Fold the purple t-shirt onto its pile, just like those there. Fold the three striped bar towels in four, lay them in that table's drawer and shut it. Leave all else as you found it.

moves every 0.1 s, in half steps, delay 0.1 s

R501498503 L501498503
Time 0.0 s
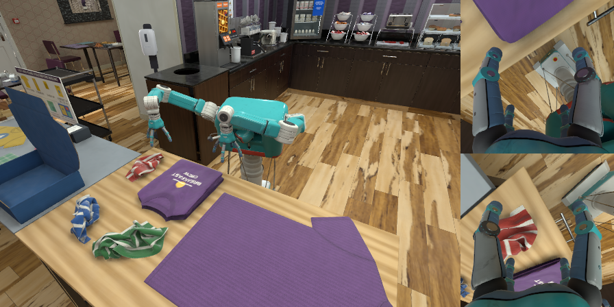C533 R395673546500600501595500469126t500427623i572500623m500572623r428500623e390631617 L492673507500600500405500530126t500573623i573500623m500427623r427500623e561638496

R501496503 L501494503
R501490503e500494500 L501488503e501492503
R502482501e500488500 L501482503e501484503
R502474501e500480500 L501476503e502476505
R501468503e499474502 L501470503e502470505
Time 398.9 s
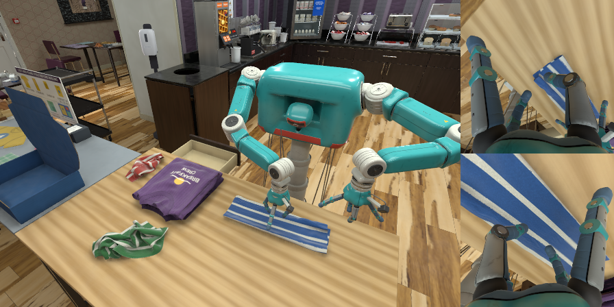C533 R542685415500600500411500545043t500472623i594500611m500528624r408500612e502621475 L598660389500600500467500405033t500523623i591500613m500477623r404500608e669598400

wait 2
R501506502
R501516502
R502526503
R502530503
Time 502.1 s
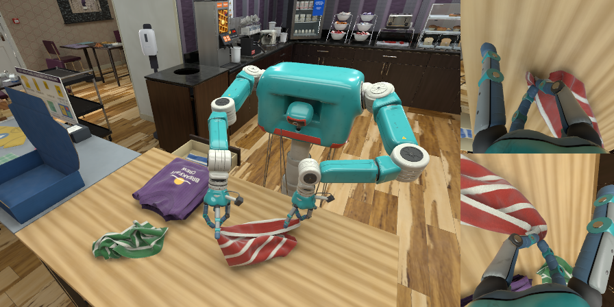C533 R485660380492591460401488492001t500495622i596500608m500509622r404500609e491601473 L563680404501600500556500417000t500506623i581500620m500494623r424500621e634614399

R506472518502516492500 L509468504500508500500
R508462525504524491500 L512454505500512500500
R513456530505528488500 L516448504500514500500
R510454533504530486500 L518444503500514500500
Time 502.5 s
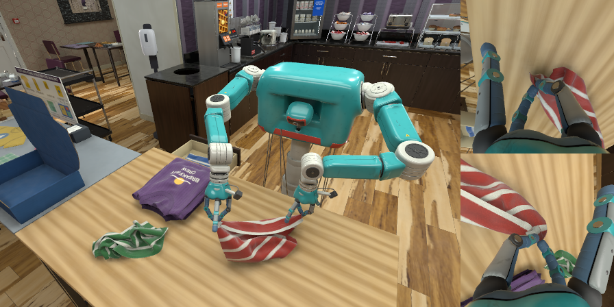C533 R487653384492593464400495508001t500495622i596500608m500509622r404500609e484597476 L565671405501600500549500413000t500506623i581500620m500494623r424500621e636610398

R510456533504530486500 L518444503500514500500
R510456533505530488500 L516448504500514500500
R512458532505530488500 L518450503500514500500
R512460532504530486500 L518450503500516500500
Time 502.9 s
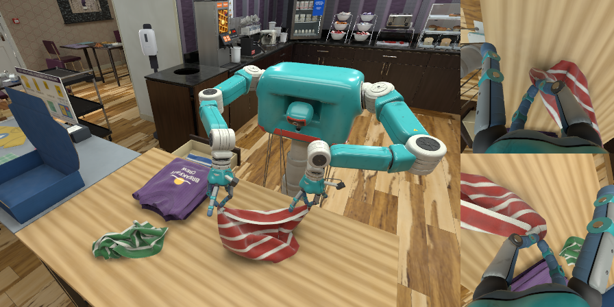C533 R489644391493594468405504531001t500495622i596500608m500509622r404500609e478592480 L569660405500600500540500408000t500506623i581500620m500494623r424500621e640604396

R511464535505532488500 L519454505500516500500
R511464535506532490500 L518454503500514500500
R514464536504532491500 L520454502500514500500
R512466537504532491500 L519456500500516500500
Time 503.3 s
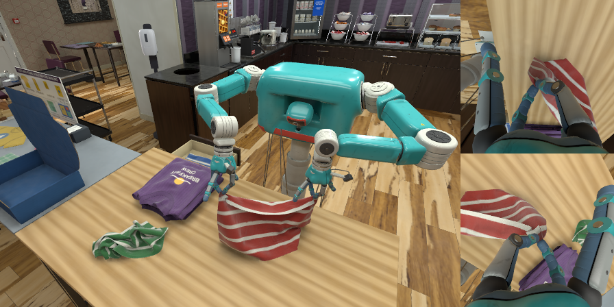C533 R491637399494596472416510553001t500495622i596500608m500509622r404500609e473588483 L572651406500600500529500404000t500506623i581500620m500494623r424500621e644598395

R512468537504532491500 L517458502500516500500
R511470535505532492500 L518460503500516500500
R512470537505532492500 L520460502500514500500
R513470539504532491500 L519460500500514500500
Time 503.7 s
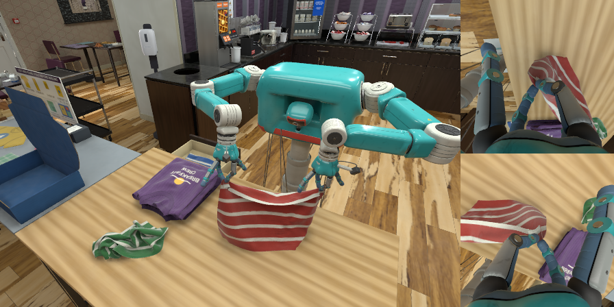C533 R494631407494597477431513572001t500495622i596500608m500509622r404500609e470585486 L576642406500600500518500402000t500506623i581500620m500494623r424500621e648593395

R513470539504532491500 L520460502500516500500
R513472539506532490500 L518462503500516500500
R516474539507532491500 L520462502500514500500
R516476539505532492500 L519464505499516498500
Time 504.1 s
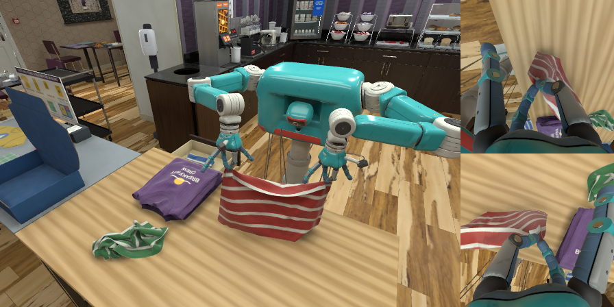C533 R497626415495598481452514586001t500495622i596500608m500509622r404500609e467582489 L580634406500600500506500400000t500506623i581500620m500494623r424500621e651589395

R515474542505532492500 L519464505500516500500
R515474542506532494500 L517462506500516500500
R518476543506532494500 L519460505500518500500
R518476543506532494500 L517460506500518500500
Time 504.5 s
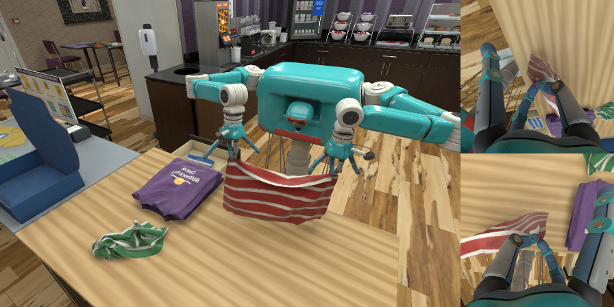C533 R500621424496599486475513596001t500495622i596500608m500509622r404500609e464580492 L584627407500600500493500400000t500506623i581500620m500494623r424500621e655585396

R519476544506532494500 L518460508500516500500
R520476546507532496500 L519464509500518500500
R520478546507532496500 L519468509500518500500
R522482545506532494500 L519472509500518500500
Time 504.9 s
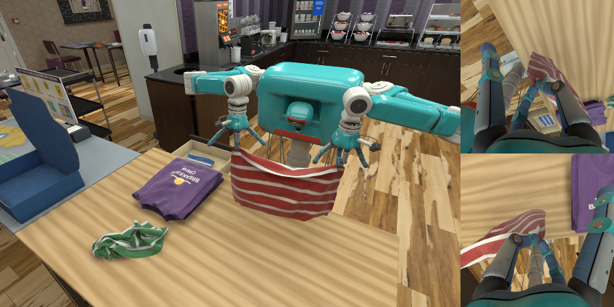C533 R504617433496600491499509600001t500495622i596500608m500509622r404500609e463577494 L588619408500600500480500402000t500506623i581500620m500494623r424500621e658581397

R521488548504532495500e489502513 L518478510499516498500
R522494550505532497500 L516488511499516498500
R523498551507532496500 L516494511500516500500
R526500552505530497500 L519498512500516500500
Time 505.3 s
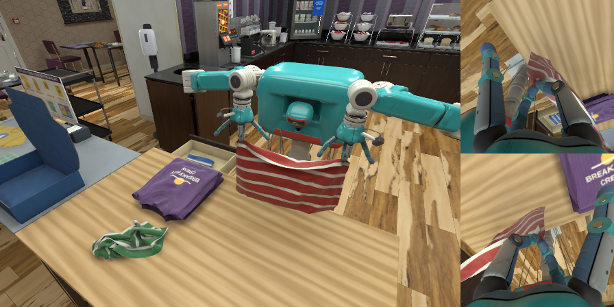C533 R509615444498600495523505597001t500495622i596500608m500509622r404500609e461577497 L591617410500600500468500405000t500506623i581500620m500494623r424500621e661580398

R527506554505530497500 L520502514500514500500
R526510552505528497500 L516504516500512500500
R523510547503524498500 L514506515500512500500
R520508537503518498500 L512506512500510500500
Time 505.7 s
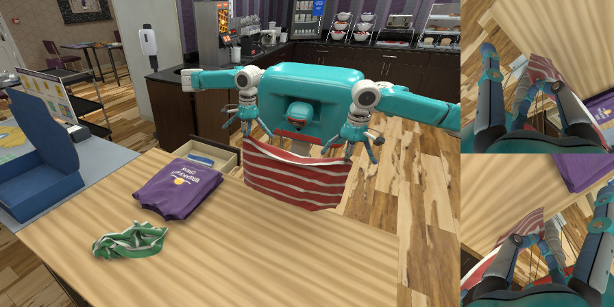C533 R514618455499600498543502590001t500495622i596500608m500509622r404500609e459577500 L595618413500600500459500409000t500506623i581500620m500494623r424500621e664580398

R514506527503512498500 L510506508500506500500
R506504515502506499500 L505502504500504500500
R503500505
hold
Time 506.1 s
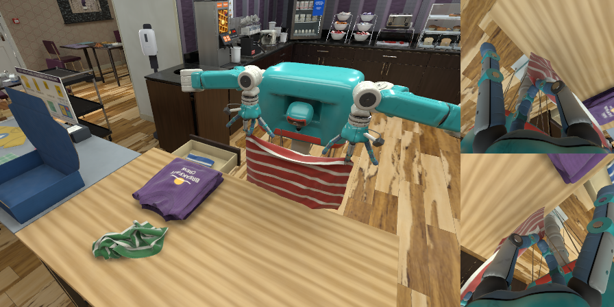C533 R516619458500600500548500588001t500495622i596500608m500509622r404500609e458577500 L596619414500600500456500410000t500506623i581500620m500494623r424500621e665581399

R501496502
hold
hold
hold
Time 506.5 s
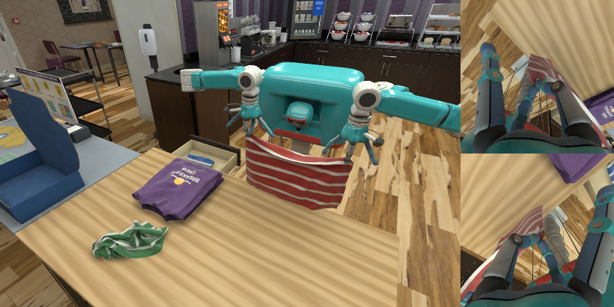C533 R516619458500600500548500588001t500495622i596500608m500509622r404500609e458577500 L596619414501600500456500410000t500506623i581500620m500494623r424500621e665581399

hold
hold
hold
hold
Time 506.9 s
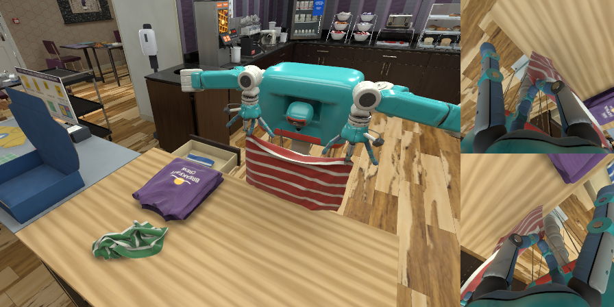C533 R516619458500600500548500588001t500495622i596500608m500509622r404500609e458577500 L596619414501600500456500410000t500506623i581500620m500494623r424500621e665581399

hold
hold
hold
hold
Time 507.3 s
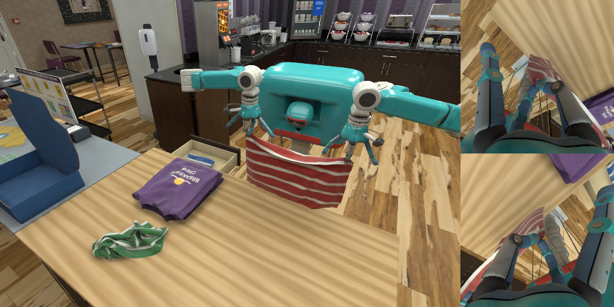C533 R516619458500600500548500588001t500495622i596500608m500509622r404500609e458577500 L596619414501600500456500410000t500506623i581500620m500494623r424500621e665581399

hold
hold
hold
hold
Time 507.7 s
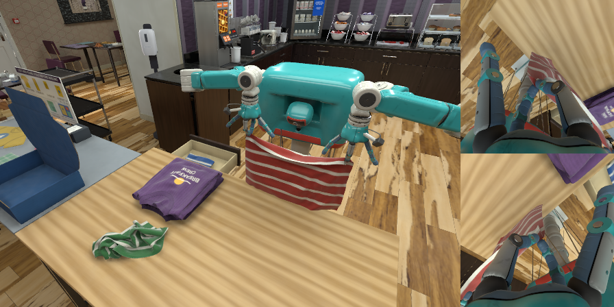C533 R516619458500600500548500588001t500495622i596500608m500509622r404500609e458577500 L596619414501600500456500410000t500506623i582500620m500494623r424500621e665581399

hold
hold
hold
hold
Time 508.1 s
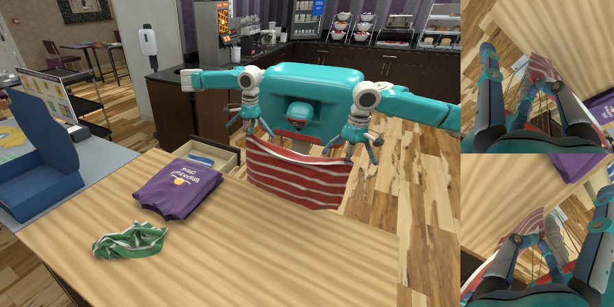C533 R516619458500600500548500588001t500495622i596500608m500509622r404500609e458577500 L596619414501600500456500410000t500506623i582500620m500494623r424500621e665581399

hold
hold
hold
hold
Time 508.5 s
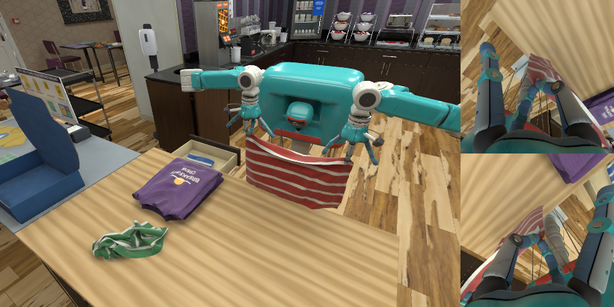C533 R516619458500600500548500588001t500495622i596500608m500509622r404500609e458577500 L596619414501600500456500410000t500506623i582500620m500494623r424500621e665581399

hold
hold
hold
hold
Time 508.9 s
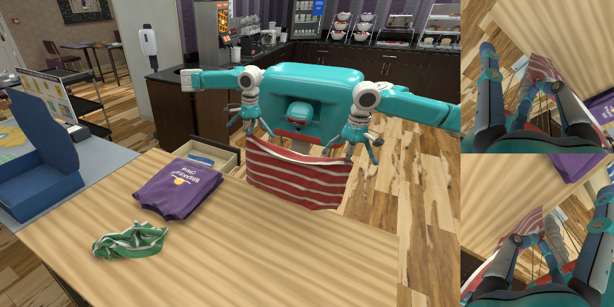C533 R516619458500600500548500588001t500495622i596500608m500509622r404500609e458577500 L596619414501600500456500410000t500506623i582500620m500494623r424500621e665581399

hold
hold
hold
hold
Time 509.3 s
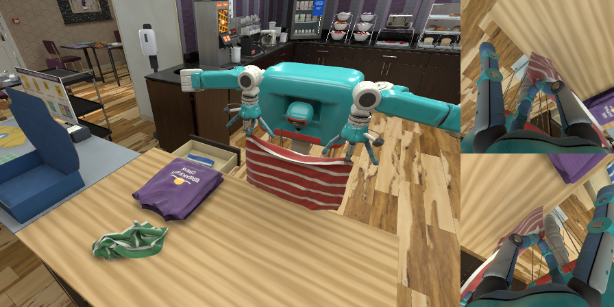C533 R516619458500600500548500588001t500495622i596500608m500509622r404500609e458577500 L596619414501600500456500410000t500506623i582500619m500494623r424500621e665581399

hold
hold
hold
hold
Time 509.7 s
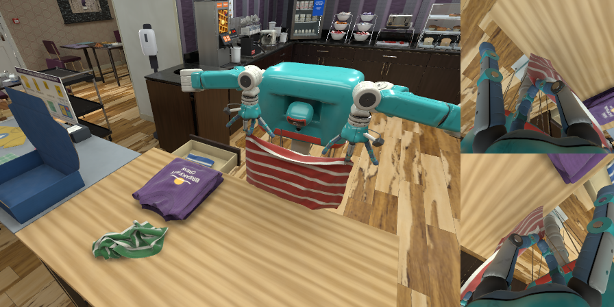C533 R516619458500600500548500588001t500495622i596500608m500509622r404500609e458577500 L596619414501600500456500410000t500506623i582500619m500494623r424500621e665581399

hold
R499508503 L503510501
R496522505 L505524497e513508502
R493532504 L506536494e515510503
R495538503500502500500 L503542494499502503500e515520503
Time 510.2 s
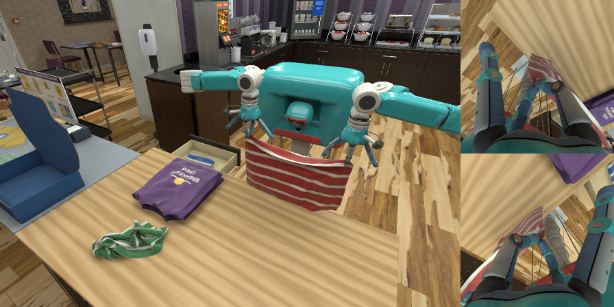C533 R515622459500600500548500588001t500495622i596500608m500509622r404500609e457580501 L597623413501600500456500410000t500506623i582500619m500494623r424500621e666582399

R495542499 L499544491
R493542492 L496542486
R490534483 L491536480
R485528474 L485528474
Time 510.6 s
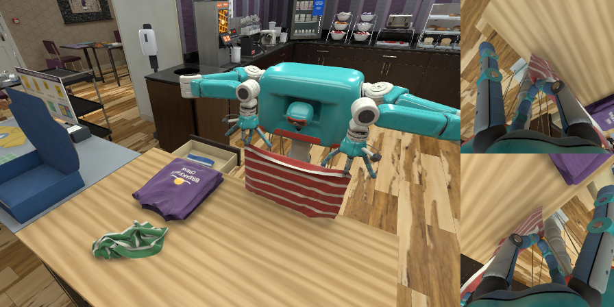C533 R514632458500600500548500587001t500495622i596500608m500509622r404500609e457585501 L596633410500600500455500411000t500506623i582500619m500494623r424500621e667588399

R482518466 L481520467
R479510461 L478512462
R477508458 L477506460
R476508459 L477506458
